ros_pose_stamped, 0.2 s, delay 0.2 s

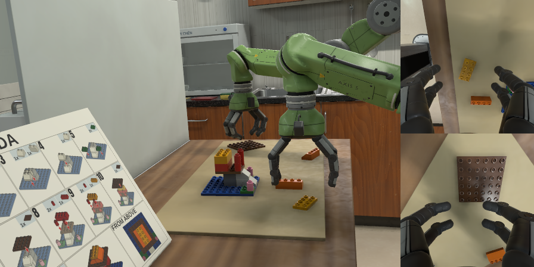R 583 -337 57, -1 0 -100, -69 -73 0, 52, tips 19 -34 134, 18 34 134, -18 34 134, -18 -34 134. L 344 122 74, 0 0 -100, 100 3 0, 99, tips 19 58 147, 18 -58 147, -18 -57 147, -18 58 147. Base. Camera 234 1015 366, 35 -92 -20, -94 -34 -8
right_pose: {position: {x: 0.5825, y: -0.3366, z: 0.0565}, orientation: {x: -0.929, y: 0.369, z: 0.005, w: 0.000}}
right_gripper: {position: 0.0525}
right_thumb: {thumb_x: 0.0187, thumb_y: -0.0344, thumb_z: 0.1336}
right_index: {index_x: 0.0184, index_y: 0.0340, index_z: 0.1341}
right_middle: {middle_x: -0.0184, middle_y: 0.0343, middle_z: 0.1336}
right_ring: {ring_x: -0.0184, ring_y: -0.0340, ring_z: 0.1336}
left_pose: {position: {x: 0.3442, y: 0.1218, z: 0.0735}, orientation: {x: -0.698, y: -0.716, z: 0.002, w: 0.001}}
left_gripper: {position: 0.0994}
left_thumb: {thumb_x: 0.0185, thumb_y: 0.0577, thumb_z: 0.1468}
left_index: {index_x: 0.0184, index_y: -0.0576, index_z: 0.1472}
left_middle: {middle_x: -0.0184, middle_y: -0.0573, middle_z: 0.1469}
left_ring: {ring_x: -0.0184, ring_y: 0.0576, ring_z: 0.1471}
base: {forward: 0.0000, left: 0.0000, turn_left: 0.000}

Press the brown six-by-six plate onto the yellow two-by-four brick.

right_pose: {position: {x: 0.5953, y: -0.3888, z: 0.0404}, orientation: {x: -0.926, y: 0.377, z: 0.001, w: 0.001}}
right_gripper: {position: 0.0531}
right_thumb: {thumb_x: 0.0187, thumb_y: -0.0349, thumb_z: 0.1335}
right_index: {index_x: 0.0184, index_y: 0.0343, index_z: 0.1341}
right_middle: {middle_x: -0.0184, middle_y: 0.0343, middle_z: 0.1334}
right_ring: {ring_x: -0.0184, ring_y: -0.0343, ring_z: 0.1337}
left_pose: {position: {x: 0.3441, y: 0.1214, z: 0.0736}, orientation: {x: -0.698, y: -0.716, z: 0.002, w: 0.002}}
left_gripper: {position: 0.1000}
left_thumb: {thumb_x: 0.0186, thumb_y: 0.0582, thumb_z: 0.1467}
left_index: {index_x: 0.0184, index_y: -0.0580, index_z: 0.1471}
left_middle: {middle_x: -0.0184, middle_y: -0.0576, middle_z: 0.1469}
left_ring: {ring_x: -0.0184, ring_y: 0.0580, ring_z: 0.1470}
base: {forward: -0.0001, left: 0.0000, turn_left: 0.000}
